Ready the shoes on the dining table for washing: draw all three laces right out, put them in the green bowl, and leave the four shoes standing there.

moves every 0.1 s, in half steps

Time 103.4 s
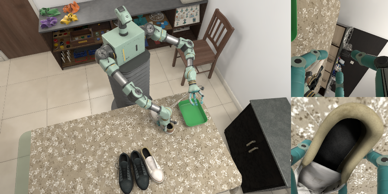C558 R530877408500600500425500434081t500432646i532527646m475526645e472783429 L593818428517536408578438490055t500535647i531482646m469482647e581784552

L499428502493498496500
L499422502493498496500
L500416500494498494500
L499412502494498494500
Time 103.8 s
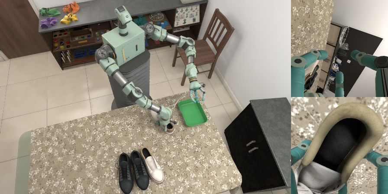C558 R530877408500600500425500434081t500432646i532527646m475525645e472783429 L593806428519532407576436494055t500535647i531482646m469482647e582781554

Ri488479495m514474490 L499408502494498494500
L497406501492498493500
L497404501492500493500
L499404502492500493500
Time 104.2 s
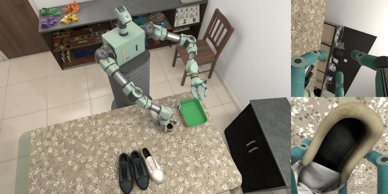C558 R530877408500600500425500434081t500432646i532527646m475525644e472783429 L594794428521528406574433496055t500535647i531482646m469482647e584775554

L499402502492498493500
L499402504494498494500
L497402503493498496500
L497404503493498496500
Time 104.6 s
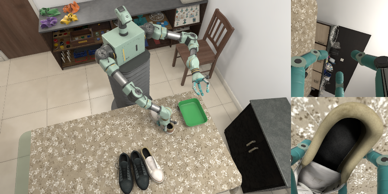C558 R530877408500600500425500434081t500432646i532527646m475525644e472783429 L594778428522523405572431500055t500535647i531482646m469482647e586769555

L497404503494498494500
L495404503492498493500
L495404503492498493500
L495406503494498494500
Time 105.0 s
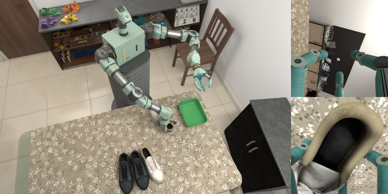C558 R530877408500600500425500434081t500432646i532527646m475525644e472783429 L595764429524519405570429503055t500535647i531482646m469482647e587762555

L495404503494498494500
L495404503494498494500
L495404503494498494500
L495404503494498494500
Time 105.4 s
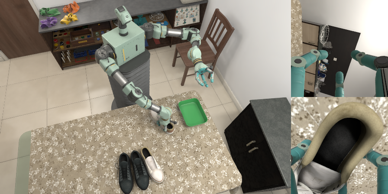C558 R530877408500600500425500434081t500432646i532527646m475525644e472783429 L595750429526515405568427506055t500535647i531482646m469482647e588756554

L495404503494498494500
L495406503494498494500
L494406504494498494500
L492404504494498494500
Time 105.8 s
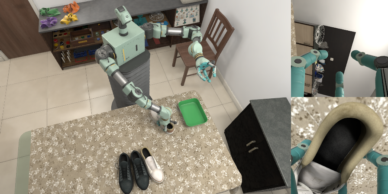C558 R530877408500600500425500434081t500432646i532526646m475525644e472783429 L595736429527511404565425509055t500535647i531482646m469482647e588749553

L492408504494498494500
L492430504495498496500
hold
hold
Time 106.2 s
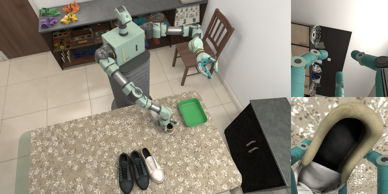C558 R530877408500600500425500434081t500432646i532526646m475525644e472783429 L594726430528509404564424512055t500535647i531482646m469482647e588744552

L496490501
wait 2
Rt500534499i488480495m513473490
hold
R495486503
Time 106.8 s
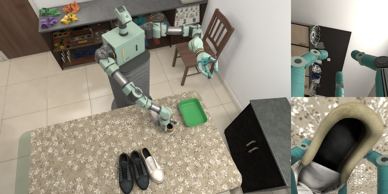C558 R530877408500600500425500434081t500432646i532527646m475525644e472783429 L594726430528508404564424512055t500535647i531482646m469482647e588744552

R495472503
R495454503
R493436502
R493414502
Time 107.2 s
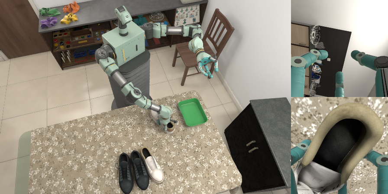C558 R530872408500600500425500434081t500432646i532526646m474525644e470779426 L594726430528508404564424512055t500535647i531482646m469482647e588744552

R493392502
R493374502
R493362502
R493358502502502501500
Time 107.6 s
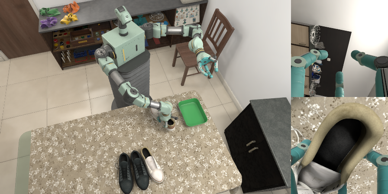C558 R530854408500600499425500434081t500432646i532526646m474525644e467766418 L594726430528508404564424512055t500535647i531482646m469482647e588744552

R489356503502506501500
R484356503502516501500
R478356503502528501500
R472356502502540501500i489480495 L494508500504502501500t500495500i496502500m504502500
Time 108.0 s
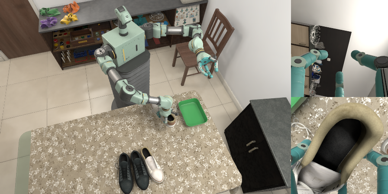C558 R529834408500600500420500440081t500432646i532526646m474525644e462751413 L594726430528508404564424512055t500535647i531482646m469482647e588744552

R468356502502546501500 L490530499510504503500
R464356501502550501500 L485562499519510506500t500495500i496502500m504502500
R463356503502552501500 L482594498530514512500t500496500i496502500m504502500
R463356503504552501500 L480620498537518514500t500496499i496503499m504503499
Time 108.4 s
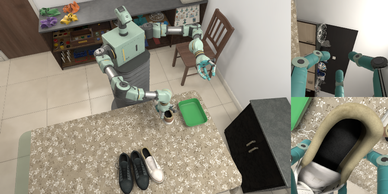C558 R524813408500600500407500462081t500432646i532526646m474525644e456737410 L593736429523519404567426502043t500528647i526485646m474485647e588744553

R463356503504552501500 L478632497541522515500t500489496i488508495m513508495
R466356502502552501500 L477638495543522516500t500501500i499501500m501501500e499508483
R466354502502552501500 L475638494543522516500t500503501
R466354502502552501500 L473640493545522517500
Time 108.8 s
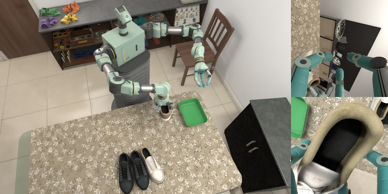C558 R519792408500600500401500488081t500432646i532526646m474525644e449724409 L590757428510540409572434478037t500527646i523487646m478487646e588744552

R463356503503552499500 L473642493545522517500m497498501
R463356503503552499500 L473642493545524517500
R463356503503552499500i490480496 L475640494545524517500
R466366502502548501500 L475640494543524518500
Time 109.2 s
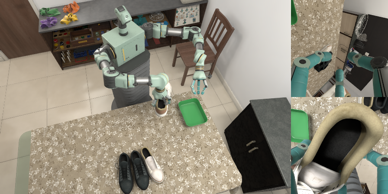C558 R515773408500600500401500512081t500432646i532526646m474525644e444711412 L587777427497558419573446459039t500528646i524487646m476486646e587747546

R470386503502542501500 L475638494543522518500
R478416503500530500500 L477624495539520515500
R486448504 L480602496532516512500
L484570497523512507500
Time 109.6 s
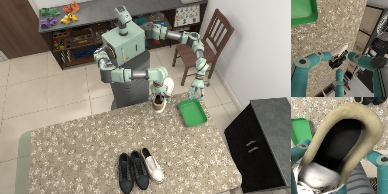C558 R512759408500600500405500531081t500432646i532526646m474525644e441703415 L583799427483574435571464440039t500528646i524487646m476486646e585753537

L489540501513506504500
hold
L495504503
hold
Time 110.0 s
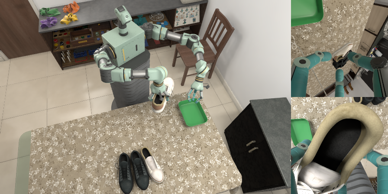C558 R512758408500600500405500532081t500432646i532526646m474525644e441703415 L582803427480576439571468437039t500528646i524487646m476486646e585755534

hold
hold
hold
hold
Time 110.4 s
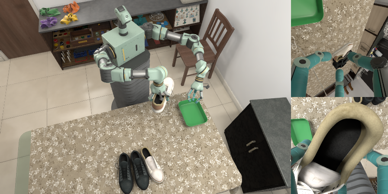C558 R512758408500600500405500531081t500432646i532526646m474525644e441703415 L582803427480576439571468437039t500528646i524487646m476486646e585755534

R498498499
hold
hold
R497498501
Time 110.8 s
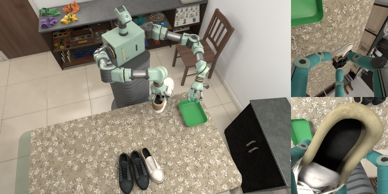C558 R512759408500600500405500531081t500432646i532526646m474525644e441703415 L582803427480576439571468437039t500528646i524487646m476486646e585755534

hold
hold
hold
Ri491480496m513473490
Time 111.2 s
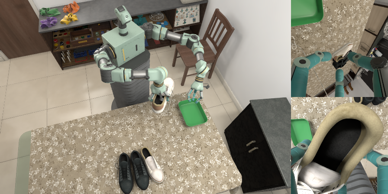C558 R512759408500600500405500531081t500432646i532526646m474525644e441703415 L582803427480576439571468437039t500528646i524487646m476486646e585755534

hold
hold
hold
hold
